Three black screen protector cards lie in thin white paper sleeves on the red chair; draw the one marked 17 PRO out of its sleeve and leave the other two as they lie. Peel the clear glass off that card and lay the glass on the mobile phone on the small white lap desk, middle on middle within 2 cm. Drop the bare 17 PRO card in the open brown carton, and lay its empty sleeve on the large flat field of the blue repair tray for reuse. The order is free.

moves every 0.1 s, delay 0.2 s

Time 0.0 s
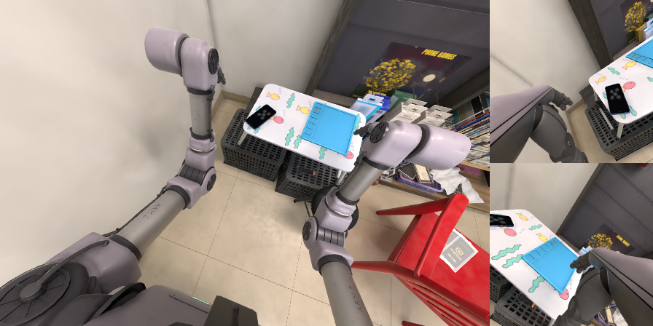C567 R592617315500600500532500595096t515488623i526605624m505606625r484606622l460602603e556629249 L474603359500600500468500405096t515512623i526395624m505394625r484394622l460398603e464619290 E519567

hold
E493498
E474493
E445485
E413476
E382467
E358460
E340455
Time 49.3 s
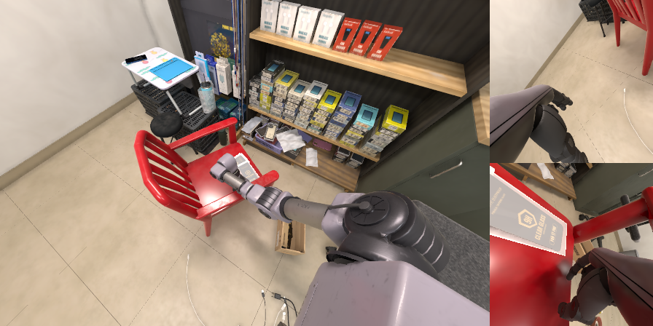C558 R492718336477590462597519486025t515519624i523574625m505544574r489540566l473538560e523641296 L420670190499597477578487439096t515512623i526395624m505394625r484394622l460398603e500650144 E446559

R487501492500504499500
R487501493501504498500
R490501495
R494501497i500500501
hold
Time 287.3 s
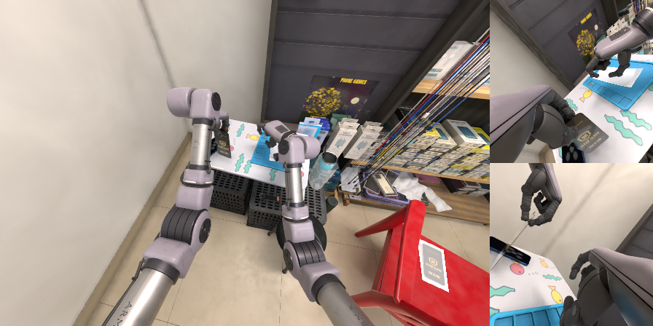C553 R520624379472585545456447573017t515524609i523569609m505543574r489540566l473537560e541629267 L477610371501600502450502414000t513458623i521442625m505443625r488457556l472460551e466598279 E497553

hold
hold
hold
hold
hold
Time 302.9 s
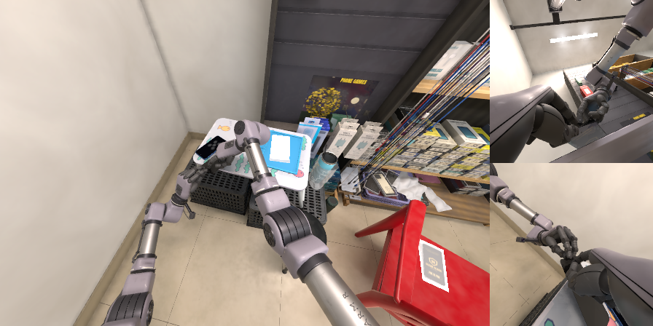C553 R478643355485599500401485502000t533578594i527611620m505540564r489538558l473536555e525603279 L457642347563500577500600500000t515458623i521449625m505448624r488457556l472460551e425647235 E497553

hold
Ri500497502 L500499500
R500502500
R500503500i500496501 L500498500
Ri500497501
Lt506471486m500510495
Ri500496501
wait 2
R500504499i500495502 L500498500
hold
R501505499
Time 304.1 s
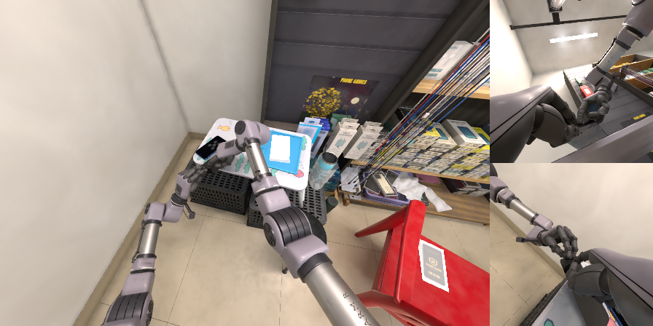C553 R478643355484599500401484502000t533578594i527611620m505540564r489538558l473536555e525603279 L457642347563500577500600500000t515459624i521449625m505449624r488457556l472460551e425647235 E497553

L501497500
hold
Ri499494503
hold
Ri499493503
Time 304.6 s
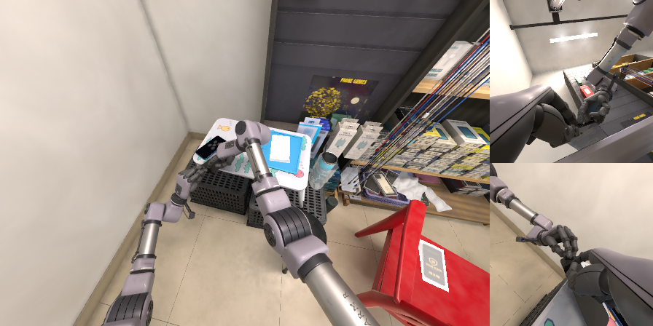C553 R478643355484599500401484502000t533578594i527612621m505540564r489538558l473536555e526604279 L457641347563500577500600500000t515459624i521450624m505449624r488457556l472460551e425647234 E497553

Ri499494502
hold
L500499500
R500504499i499493502 L500500500
R500502499 L500501500
R500500499 L500502500
R500499500 L500503500t506469484m500509495
hold
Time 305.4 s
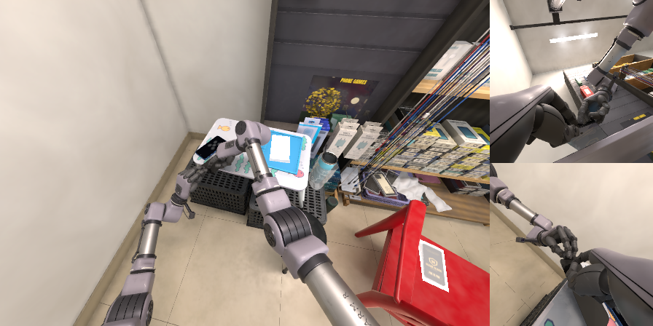C553 R478643354484599500401484502000t533578594i526610621m505540564r489538558l473536555e525604279 L457642347563500577500600500000t515459624i521449625m505449624r488457556l472460551e425646235 E497553

hold
hold
R501495501500500499500i500498501
R503488502i500499501 Lt505471485
R505481506i500501500
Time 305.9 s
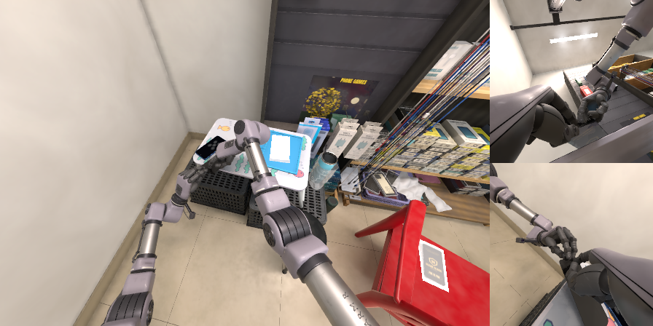C553 R478642355486599500401486502000t533578594i526606623m505540564r489538558l473536555e525603279 L457642347563500577500600500000t515458624i521448625m505448624r488457556l472460551e425646235 E497553

R507479509i500504499
R506484508i500504498
hold
hold
hold
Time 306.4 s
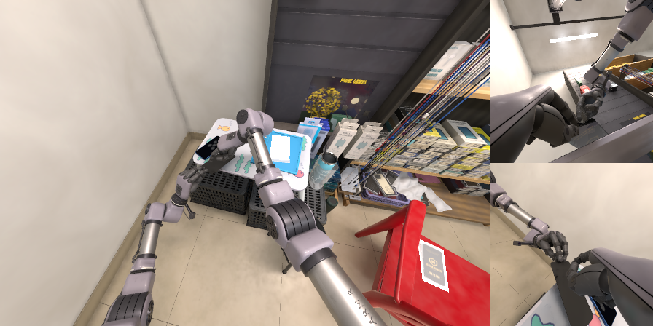C553 R480635357486599500401486502000t533578594i526610621m505540564r489538558l473536555e527598282 L457642347563500577500600500000t515458624i521448625m505448625r488457556l472460551e425646235 E497553

hold
hold
R500500501
R500500501
hold
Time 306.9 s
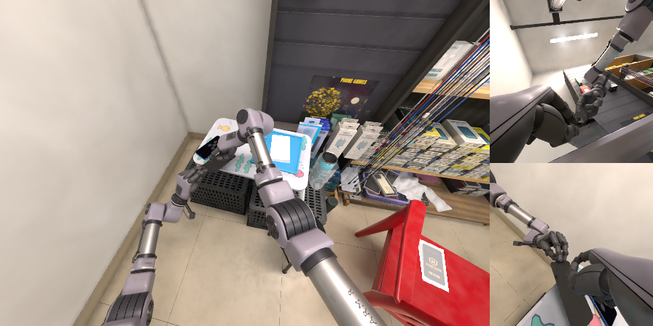C553 R480635357486599500401486502000t533578594i526610621m505540564r489538558l473536555e527598282 L457642347563500577500600500000t515458624i521448625m505448625r488457556l472460551e425646235 E497553

hold
R503495510501507503500
R507491520503513506500
R511490524504517508500
R512491523504517508500
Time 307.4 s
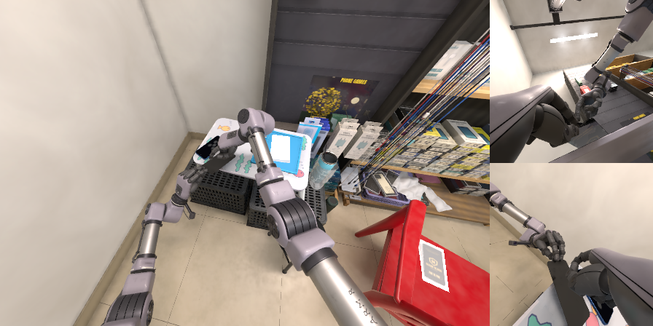C553 R481633361482598503402482510000t533578594i526610621m505540564r489538558l473536555e528598282 L457642347563500577500600500000t515458624i521448625m505448625r488457556l472460551e425646235 E497553

R512492522504517509500
R512493521504516509500
R515494521504516509500
R516494521504516509500 L500497500
R518495520504516510500 L500483500
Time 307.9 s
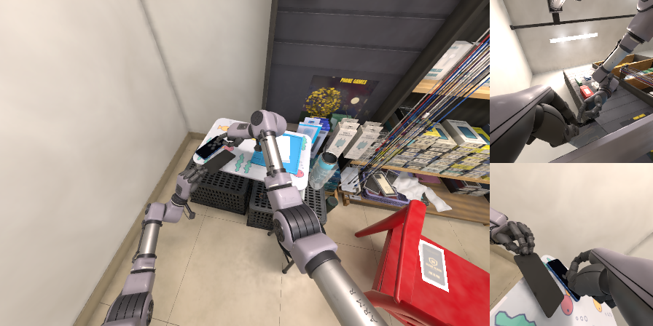C553 R487629373470594516413466536000t533578594i526610621m505540564r489538558l473536555e533606281 L457642347563500577500600500000t515458624i521448625m505448625r488457556l472460551e425646235 E497553

R519497518504516510500 L500470500499502499500
R520498517505516511500 L498472500496508498500
R518498515505514510500 L497485501492513497500
R513500509503509506500 L497492501490516496500
R505500504 L498494502490516496500
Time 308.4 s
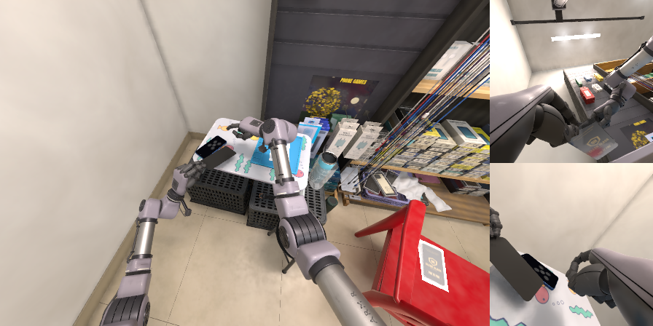C553 R497626384460585533435448555000t533578594i526610621m505540564r489538558l473536555e537614278 L457632347573504569503600492000t515458624i521448625m505448625r488457556l472460551e422646235 E497553

L497494502489516496500
L497494501489515497500
L497494501488515497500
L498495501487514497500
L499494501486514498500
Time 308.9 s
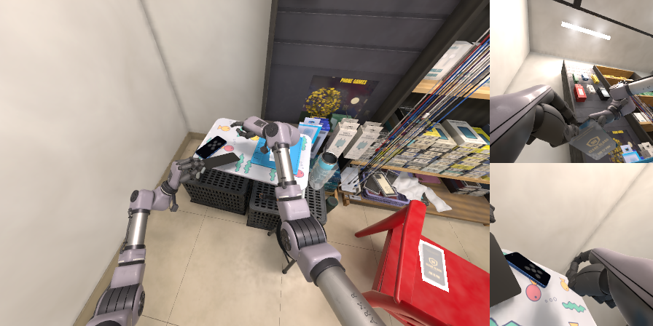C553 R498626384460585535436447556000t533578594i526610621m505540564r489538558l473536555e538615277 L456630346588509547504596474000t515458624i521448625m505448625r488457556l472460551e419642240 E497553

L499495501486513498500
L498494502485513498500
L498496502484512499500
L499495501484511499500
L499496501484511499500
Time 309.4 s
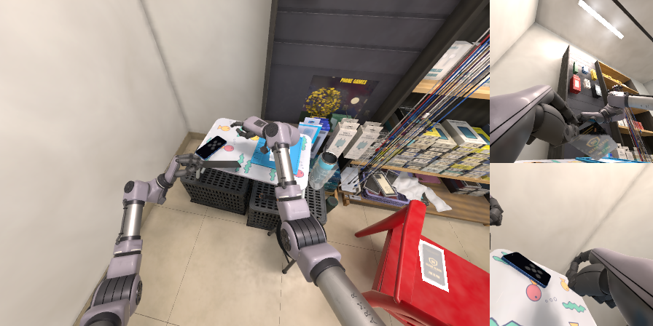C553 R498627384460585535436447556000t533578594i526610621m505540564r489538558l473536555e538615277 L456628346596515522499586449000t515458624i521448625m505448625r488457556l472460551e417637246 E497553

L500496501484510499500
L500497502483510499500
L500497502482508500500
L500498501482507500500
L499498501481507500500
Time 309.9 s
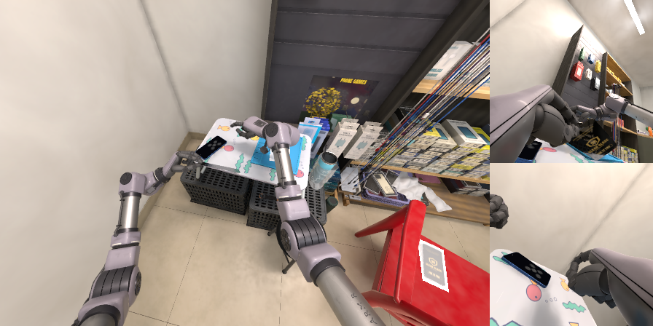C553 R498626384460585535436447556000t533578594i526610621m505540564r489538558l473536555e538615277 L456626346599516498488565425000t515458624i521448625m505448625r488457556l472460551e417634250 E497553

L500498501482506500500
L500499502481505500500
L500499502481504500500
L500500501481504500500
L500500500482503501500
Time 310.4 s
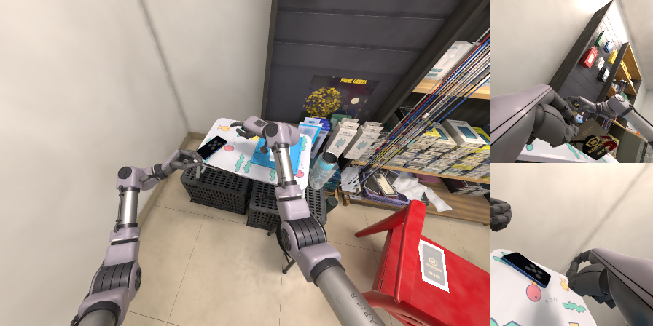C553 R498627384460585534436447556000t533578594i526610621m505540564r489538558l473536555e538615277 L456625346598513485481540410000t515458624i521448625m505448625r488457556l472460551e417633252 E497553

L500500500488501501500
hold
hold
hold
L500501501493501500500
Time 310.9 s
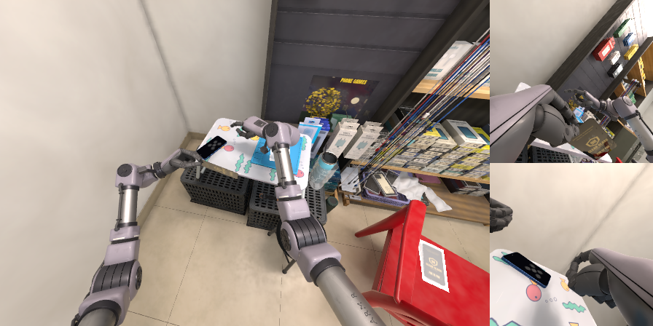C553 R498627384460585534436447556000t533578594i526610621m505540564r489538558l473536555e538615277 L456625346598510481479523405000t515458624i521448625m505448625r488457556l472460551e417632252 E497553

L500501501485501500500
L501501501480500500500
L501502500480499500500
L501503500480498500500
L501502500480498500500
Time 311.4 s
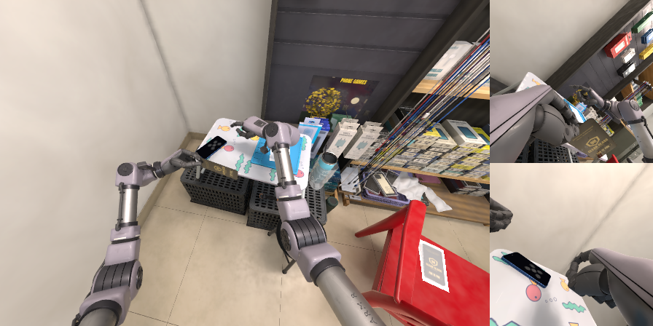C553 R498626384460585534436447556000t533578594i526610621m505540564r489538558l473536555e538615277 L456625346598505478478500402000t515458624i521448625m505448625r488457556l472460551e418633252 E497553

L500502501481497500500
L500503501481496500500
L501504500482495500500m500511494
L501504500481495499500
L501504500482494499500
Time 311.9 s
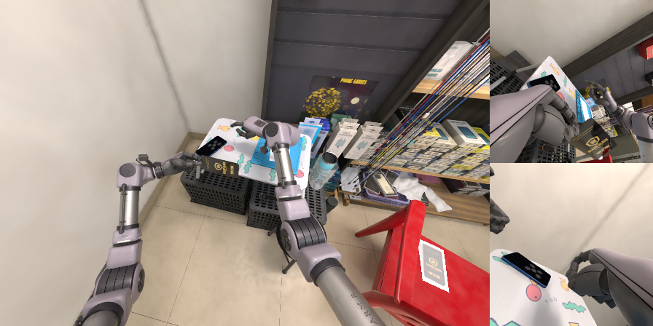C553 R498626384460585534436447556000t533578594i526610621m505540564r489538558l473536555e538615277 L456627347599498484484467407000t515458624i521448625m505448624r488457556l472460551e419635250 E497553

L501504500482493499500
L501505500482493499500
L501505500482492499500
L502504500483491499500
L502504499483491499500
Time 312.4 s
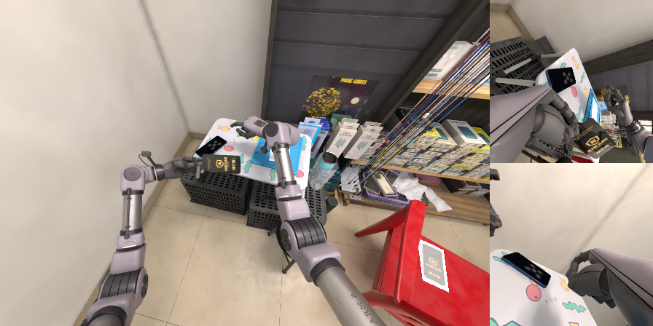C553 R498627384460585534436447556000t533578594i526610621m505540564r489538558l473536555e538615277 L456629347600493498494439421000t515458624i521448625m505448624r488457556l472460551e421637248 E497553

L502505499483490498500
L502505500484489498500
L502506500484488498500
L502505499484488497500
L502505499485488497500
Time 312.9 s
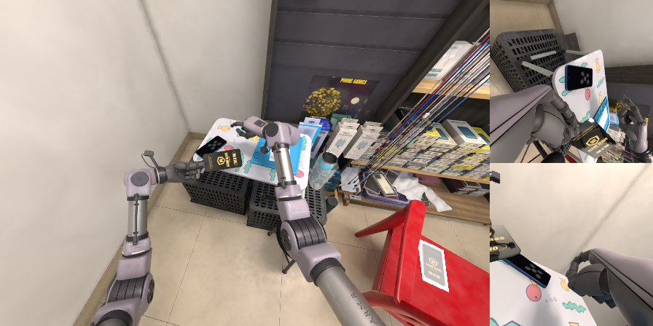C553 R498627384460585534436447556000t533578594i526610621m505540564r489538558l473536555e538615277 L457631348598492519505418442000t515458624i521448625m505448624r488457556l472460551e426641245 E497553

L502505500485488497500
L503506500486487497500
L503505500487487497500
L503506500487486496500
L503505499487486496500
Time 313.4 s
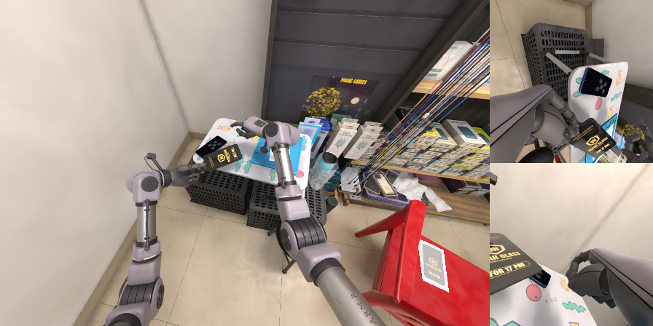C553 R498627384460585534436447556000t533578594i526610621m505540564r489538558l473536555e538615277 L458634349589495545510405469000t515458624i521448625m505448624r488457556l472460551e433644243 E497553

L503506499488485496500
L503505500488485496500
L503505500488485496500
L503505500489485496500
L503506501490485496500
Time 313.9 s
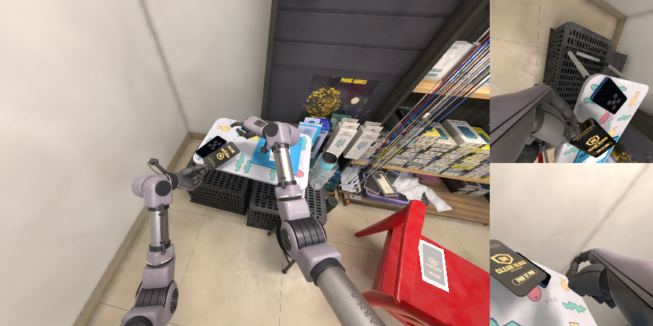C553 R498627384460585534436448556000t533578594i526610621m505540564r489538558l473536555e538615277 L459637349576500565508401491000t515458624i521448625m505448624r488457556l472460551e443646242 E497553

L503509500491487496500
L502514500495492498500
L501519500498497499500
L500514500
hold
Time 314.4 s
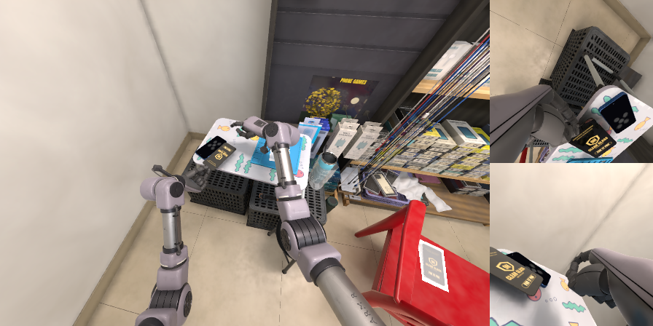C553 R498627384460585534436448556000t533578594i526610621m505540564r489538558l473536555e538615277 L459643350563505577503400504000t515458624i521448625m505448624r488457556l472460551e450647240 E497553

hold
hold
hold
Rt500493509i500499501m500499505
Rt497474523i500497502m500501525r500500502
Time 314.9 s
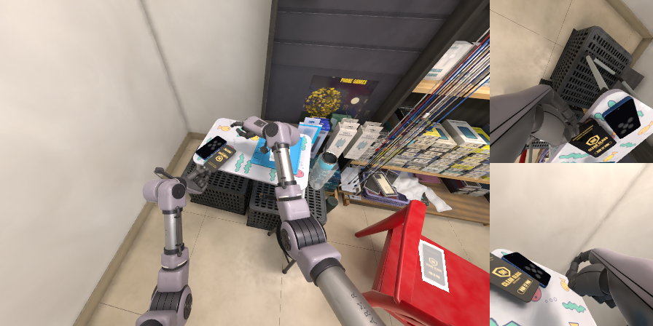C553 R498626384460585534436447556000t533578594i526610621m505540564r489538558l473536555e538615277 L459645350563505577503400504000t515458624i521448625m505448624r488457556l472460551e450647239 E497553

Rt490438531i499494503m500526552r500501504l500501502
Rt486431522i500496503m500559553r500501505l500501503
Rt487444507m500556532r500501504l500501504
Rt491468497m500534508r500502504l500501503
Rt495482495m500518499
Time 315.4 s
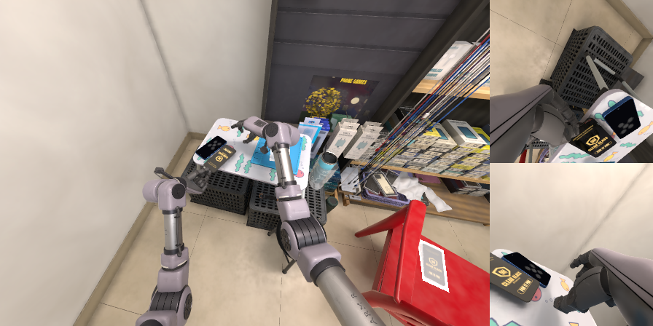C553 R498627384460585534436447556084t518500627i526605624m505594626r489539564l473537558e538615277 L459645350563505577503400504000t515458624i521448625m505448624r488457556l472460551e450647240 E497553

Rt498491497m500510499
Lt505472485i499517492
Ri500501500
hold
hold
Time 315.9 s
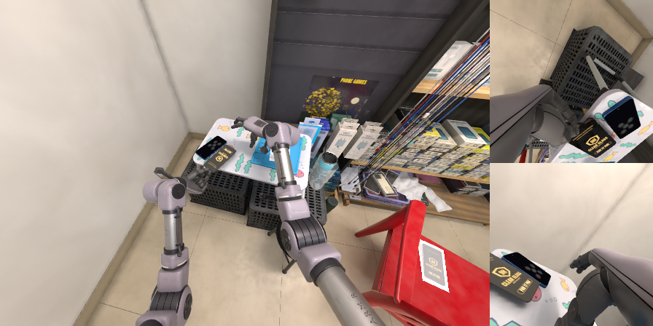C553 R498627384460585534436447556096t515488623i526606624m505606625r489540566l473538559e538615277 L459645350563505577503400504000t515457623i521448625m505448625r488457556l472460551e450647240 E497553

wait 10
Lt504473486m500511493
hold
hold
hold
hold
hold
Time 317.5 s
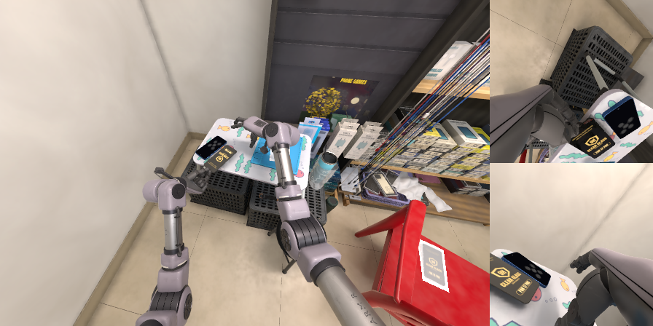C553 R498627384460585534436447556096t515488623i526606624m505606625r489540566l473538559e538615277 L459645350563505577503400504000t515457623i521448625m505448624r488457556l472460551e450647240 E497553

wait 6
R499500500t500507502i500498501m500498501 L500501500
R499501500t500509501i499495501m500494500 L500502500499499501500
R498502500t500509501i499492501m500491500 L500502500498499502500
Rt500506500i499493500m500490499 L500501500
R498501500t500505500i500495500m500495500 L500502500498500501500
R498501500t500505500i500495500m500495500 L500502500498500501500
R498502500t500505500i499495500m500495500 L500501500498500502500
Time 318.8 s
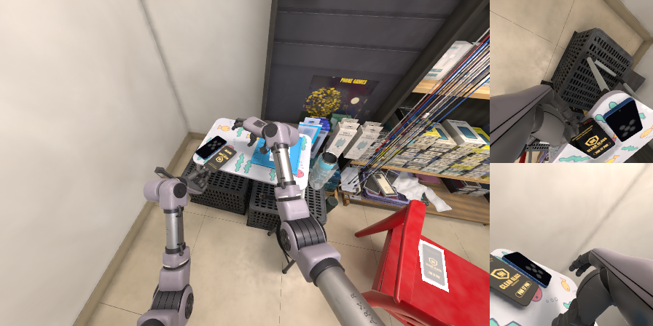C553 R497627384460585534436447556080t515500624i525596625m505595625r489540566l473538559e537615277 L459646350562509578505400507000t515457623i521448625m505448624r488457556l472460551e451647240 E497553

R499502500t500505500i500495500m500495500 L500501501
R499501500t500505500i500495500m500495500 L501501501
R499501500t500506500i500495500m500495500
R498501500t500505500i500495500m500495500
R498502500t500505500i500495500m500495500
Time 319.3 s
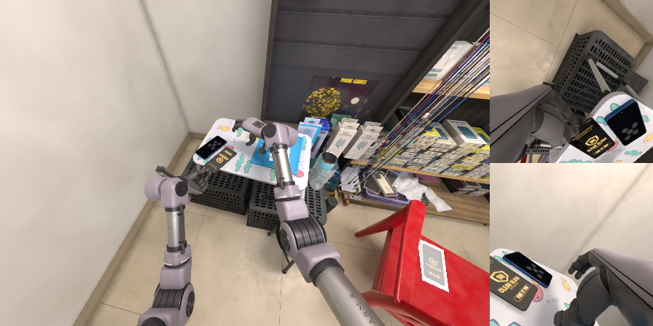C553 R496628384460585534436447556063t515509624i524587625m505586625r489540566l473538559e537615277 L459646350562511577507401509000t515457623i521448625m505448624r488457556l472460551e452646241 E497553

Rt500505500i500495500m500495500
R499502500i500495500m500495500
R499502500t500504500i500495500m500495500
R498502500t500504500i500495500m500495500
R497503500i500495500m500495500
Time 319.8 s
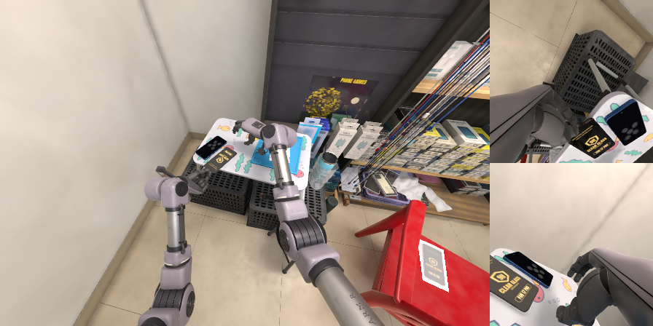C553 R496629384460585534436447556050t515515624i523580625m505579625r489540566l473538559e537615277 L459646350562511577507401509000t515457623i521448625m505448624r488457556l472460551e452646241 E497553

R495504500t500504500i500495500m500495500
R494505499i500495500m500495500
R494506499t499504500i500495500m500495500 Lt505473487i498518491m500511494
R494506500t499504500i500495500m500495500
R493507500t500504500i500495500m500495500
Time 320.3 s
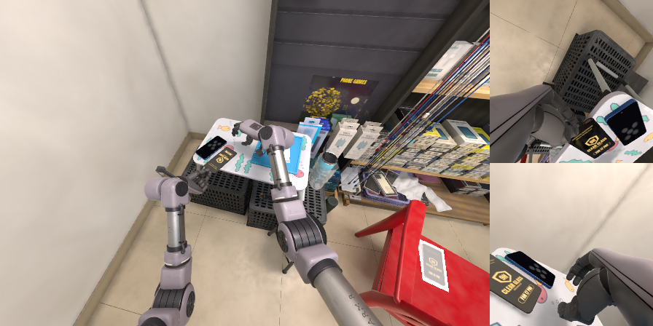C553 R493631384460585534436447556037t515520624i523572625m505571625r489540566l473538559e535615276 L459646350562511577507401509000t515457623i521448625m505448624r488457556l472460551e452646241 E497553

R493506500501500501500t500504500i500495500m500496500
R493506499t500504500i500495500m500496500
R493507499t500504500i500496500m500497500
R493507499t500504500i500496500m500496500
R493507500t500504500i500497500m500496500
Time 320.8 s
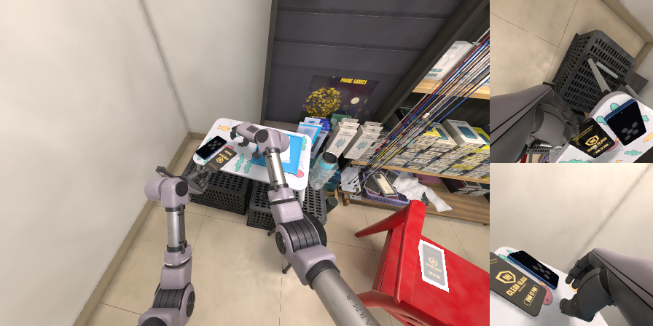C553 R490634384460584535436446555023t515526624i522564625m505564625r489540566l473538559e534616276 L459646350562511577507401509000t515458624i521448625m505448624r488457556l472460551e452646241 E497553

R493506500t500505500i500496500m500496500
R494506500t500505500i500496500m500497500
R494507499t500505500m500498500
R495507499t500502500
R496506499t501506498i500497499m500496499r500500498l500500499
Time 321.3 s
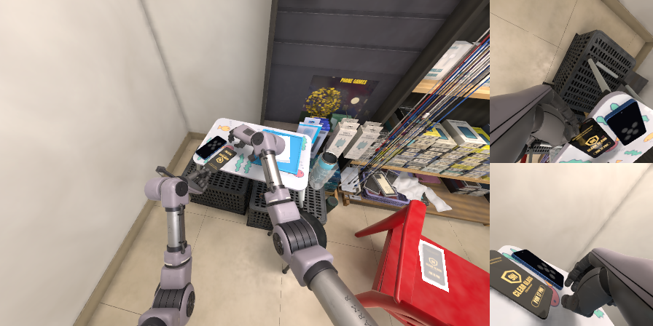C553 R486638384460584535436446555010t515534624i521559625m505559625r489540566l473538559e532615275 L459646350562511577507401509000t515458624i521448625m505448624r488457556l472460551e452646241 E497553

R498506498t500500499i500500499m500500501r500499500l500500501
R498507498t500500501i500501500m500501500l500500501
Rr500500501
Rt500500501
hold
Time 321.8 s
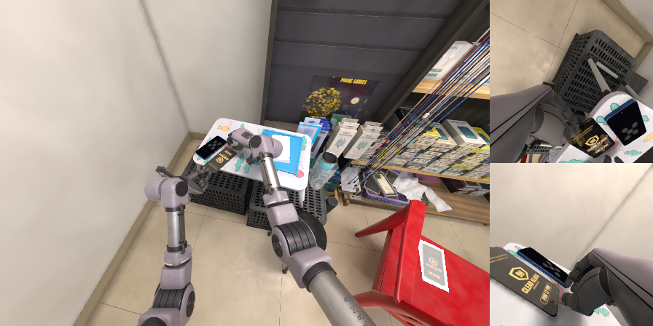C553 R485641383460584535436446555009t515535625i521559625m505559625r489540566l473538560e532616275 L459646350562511577507401509000t515458624i521448625m505448624r488457556l472460551e452646241 E497553

hold
R499500501 L500501500
R498501502 L500503499
hold
hold
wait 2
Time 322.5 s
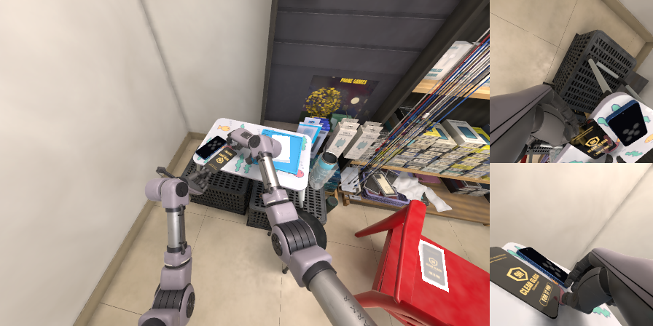C553 R484641383460584535436446555009t515535625i521559625m505559625r489540566l473538560e531615275 L459647350562511577507401508000t515458624i521448625m505448624r488457556l472460551e452646240 E497553

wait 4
R500501499
R500502499
R500503500
R500502500
R501502500
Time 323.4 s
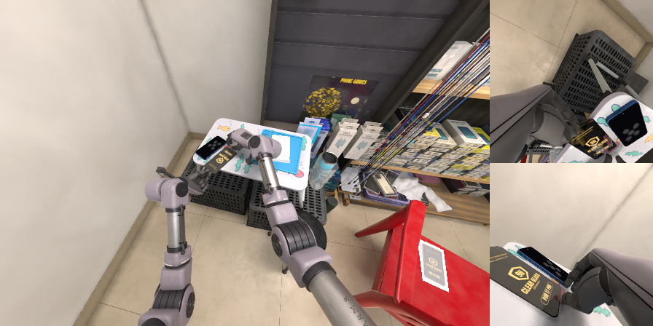C553 R484641383460584535436446555009t515535625i521559625m505559625r489540566l473538560e531616275 L459647350562511577507401508000t515458624i521448625m505448624r488457556l472460551e452646240 E497553

R500503500
R500503500
R500500500
hold
Rt499498500
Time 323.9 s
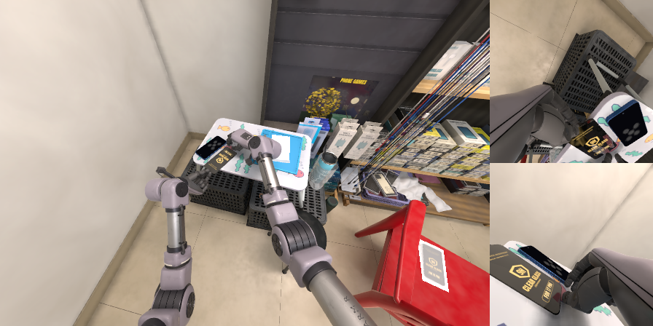C553 R485642383460584535436446555008t515536624i521559625m505559625r489540566l473538560e532616275 L459647350562511577507401508000t515458624i521448625m505448624r488457556l472460551e452646240 E497553

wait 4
R500501499 L500499500
hold
Rt500498500
hold
Rt500498501
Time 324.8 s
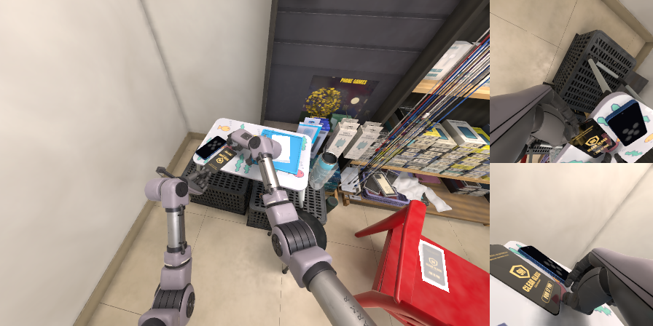C553 R485642383460584535436446555008t515536624i521559625m505559625r489540566l473538560e532616275 L459647350562511577507401508000t515458624i521448625m505448624r488457556l472460551e452646241 E497553

Rt500498501
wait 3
Rt500497501 L501500501
hold
L502500501
L501500501
L501500501
L501500501
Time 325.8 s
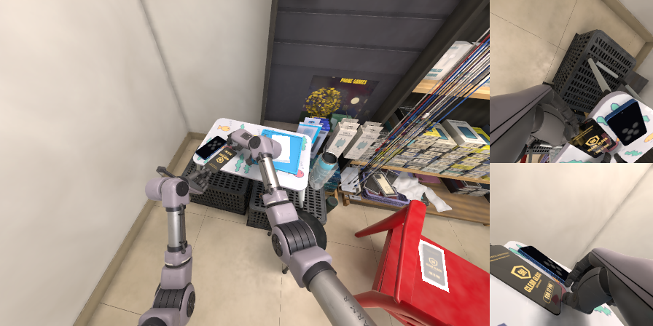C553 R485642383460584535436446555008t515536624i521559625m505559625r489540566l473538560e532616275 L460647350562511577507401508000t515458624i521448625m505448624r488457556l472460551e453646241 E497553

Rt501497501 L501500501
R500500500 L500500500
hold
hold
Rt501497500
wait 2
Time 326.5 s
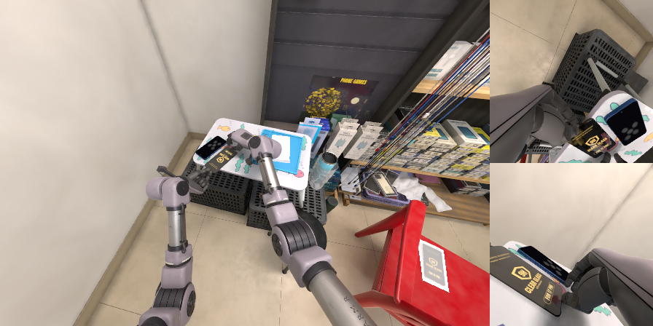C553 R485642383460584535436446555009t515535624i521559625m505559625r489540566l473538560e532616275 L460647350562511577507401509000t515458624i521448625m505448624r488457556l472460551e453646241 E497553

Lt505475488i499516492m500510495
Lt502488496i499508497m500504498
Rt500498501 L500500499t500501500i500499500m500500499
Lm500499500
hold
Lt500500499i500499500m500499500
Lt500501500i500498500m500498500
Lt500506500i501493500m500494500r500501502l500501501
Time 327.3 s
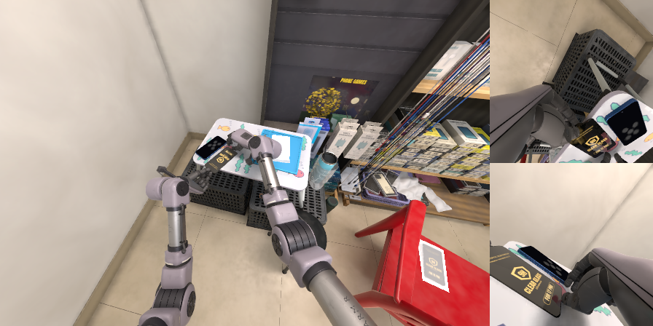C553 R485642383460584535436446555009t515535625i521559625m505559625r489540566l473538560e532616275 L460647350562511577507401508000t515460624i521446625m505446625r488457556l472460551e453646241 E497553

Rt500498500 Lt500506500i501494500r500501505l500501504
Lr500501505l500501504
Li500499500r500501506l500501505
Lt500501501r500501505l500501504
Rt500499501 Lr500501504l500501504
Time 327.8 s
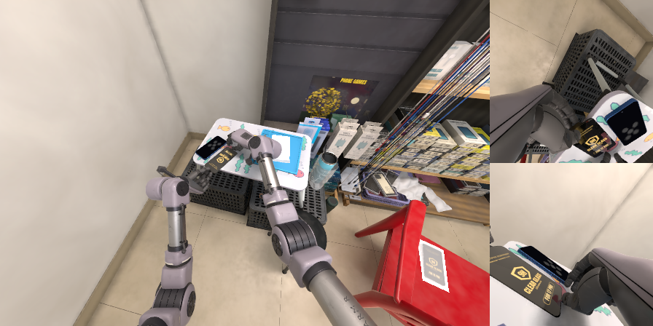C553 R485642383460584535436446555009t515535624i521559625m505559625r489540566l473538560e532616275 L460647350562511577507401508011t515466624i522440625m505440625r489459561l473461555e453646241 E497553

hold
Lm500500501r500500501
Lr500500501
L496500495
L490499488
L487497485501502501500
L489497487503504503500
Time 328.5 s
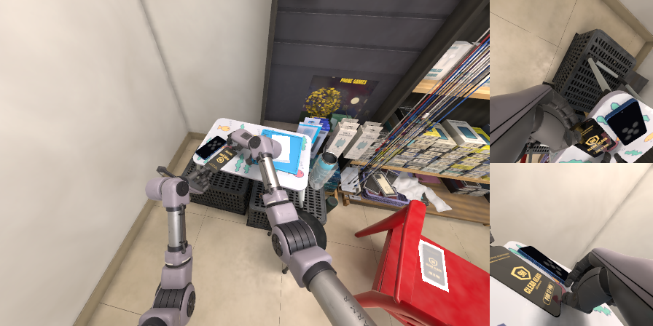C553 R485642383460584535436446555009t515535625i521559625m505559625r489540566l473538560e531616275 L459647349562511578507401508012t515467625i522440625m505440626r489460566l473462559e451647239 E497553

Rt500498500 L493495493506508506500
L496494498508511509500
L498493501510513511500
L499493502510513511500
L499493502510514511500
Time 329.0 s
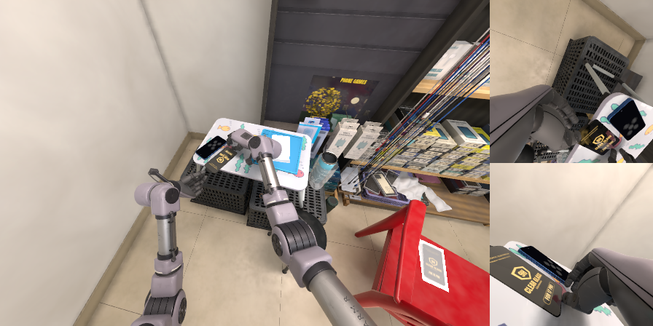C553 R485642383460584535436446555008t515535624i521559625m505559625r489540566l473538560e532616275 L455644344570511570517401498012t515467625i522440625m505440626r489460566l473462559e446648237 E497553

L499493502510514510500
L499493501510513510500
Rt499499500 L499494501510513511500
L500494501510513511500
L500493502510513511500
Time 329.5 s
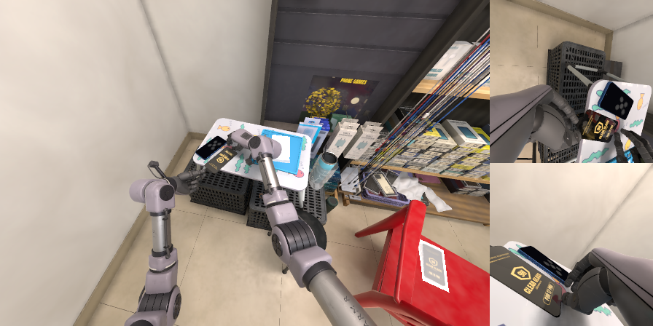C553 R485642383460584535436446555009t515535624i521559625m505559625r489540566l473538560e532616275 L455641345583514554532409475012t515467625i522440625m505440626r489460566l473462559e442647240 E497553

L500493503510512510500
L500494503510512511500
L500494502510513511500
L500494502510513511500
L500494502510512511500
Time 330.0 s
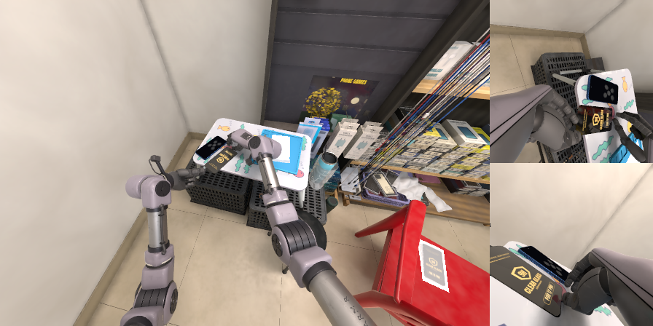C553 R485642383460584535436446555009t515535624i521559625m505559625r489540566l473538560e532616275 L455638345590525536541424449012t515467625i522440625m505440626r489460566l473462559e440645243 E497553

L501495503510512511500
L502495503510512511500
L502495503510513511500
L502495503510513511500
L502496503510512510500
